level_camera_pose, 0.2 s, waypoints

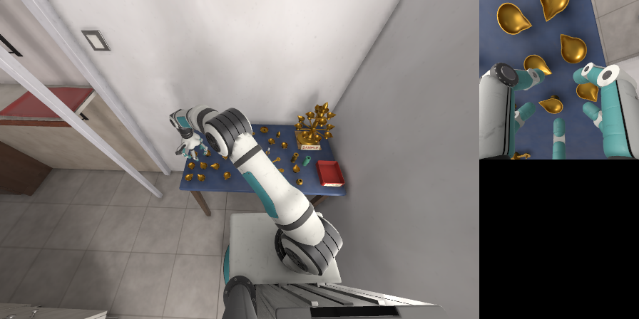R -247 752 540, 9 100 -4, -20 5 98, 71, tips 0 -44 147, 41 -13 147, 26 35 147, -25 35 147, -41 -13 147. Base. Camera 845, 0 84 55, 100 0 0
R438688385509600496480505598071t500500500i500500500m500500500r500500500l500500500 B500500500

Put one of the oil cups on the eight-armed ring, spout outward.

R432691392509600498475505597072i501500500m501501500r500501500l499499500 B500499500
